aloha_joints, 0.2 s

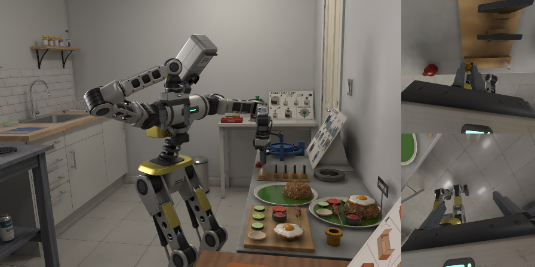R joints 142 70 -105 120 -57 110 -126, 300 -290 324, 0 0 -100, 0 -100 0, 110. L joints 73 65 -84 124 78 -86 73, 353 246 59, 1 0 -100, 23 -97 0, 14. Torso joints 377. Base. Camera 1190 -1188 534, -64 74 -19, 76 65 -4
[1.274, 1.131, -1.464, 2.168, 1.370, -1.505, 1.268, 0.13, 2.485, 1.217, -1.838, 2.090, -0.991, 1.923, -2.206, 1.00, 0.377, 0.000, 0.000, 0.000]

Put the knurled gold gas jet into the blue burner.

[1.281, 1.261, -1.417, 2.189, 1.426, -1.521, 1.441, 0.00, 2.485, 1.217, -1.838, 2.090, -0.991, 1.923, -2.206, 1.00, 0.377, 0.000, 0.000, 0.000]
